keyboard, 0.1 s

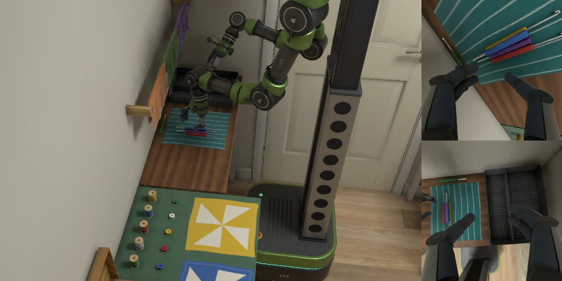R 1 1289 1908, -49 87 7, 13 0 99, 59, tips 0 -39 145, 12 37 147, -12 37 147. L -87 1429 1671, -36 92 13, 69 36 -63, 45, tips 0 31 145, 12 -31 147, -12 -31 146. Base. Camera 1506, 0 68 74, 100 0 0

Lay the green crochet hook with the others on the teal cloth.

L> a1 s2 i1 q4 j1 x1
